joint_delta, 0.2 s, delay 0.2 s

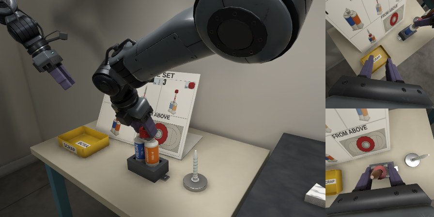R joints 36 18 -88 89 -18 -69 -76, 413 14 944, 50 2 -87, 3 -100 -1, 45. L joints -5 77 -32 117 -33 -13 -122, 371 329 1051, 35 -35 -87, -70 -71 0, 36. Torso joints 677. Base. Camera -12 -398 1234, 73 59 -36, 62 -79 -4

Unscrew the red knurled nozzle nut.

R410337644328632256691500
